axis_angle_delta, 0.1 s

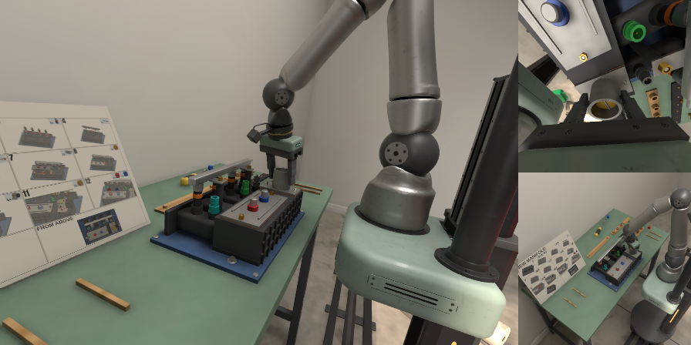R 326 -8 124, -10 -25 -96, 94 -34 0, 58. Base. Camera 135 655 311, 35 -90 -26, -91 -39 12

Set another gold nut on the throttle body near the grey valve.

position: 0.0 0.0 0.6; rotation: 0.01 0.99 0.12 0.1; gripper: 6.6
